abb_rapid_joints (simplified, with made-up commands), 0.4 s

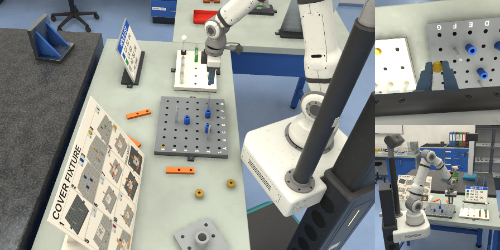R joints -26 18 125 -1 37 -36, 434 181 987, 1 0 -100, -89 46 -1, 17. Torso joints 543. Base. Camera -497 772 1816, 63 -34 -70, -44 -90 4
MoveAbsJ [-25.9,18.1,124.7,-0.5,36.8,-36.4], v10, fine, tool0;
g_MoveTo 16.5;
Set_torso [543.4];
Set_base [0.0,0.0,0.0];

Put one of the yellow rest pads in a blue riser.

MoveAbsJ [-36.2,17.9,132.4,0.4,29.8,-26.4], v300, fine, tool0;
g_MoveTo 9.1;
Set_base [0.2,0.0,0.0];
